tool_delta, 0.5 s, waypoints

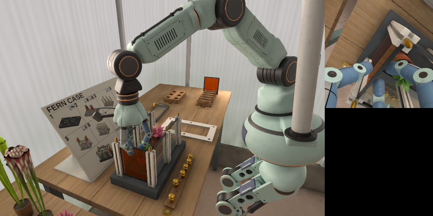R -96 347 471, 2 100 -4, 34 3 94, 21, tips 0 -19 147, 16 10 147, -16 9 147. Base. Camera 504, -1 42 91, 100 2 0

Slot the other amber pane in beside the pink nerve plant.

R490554446500500500501t500500500i500501499m499500500
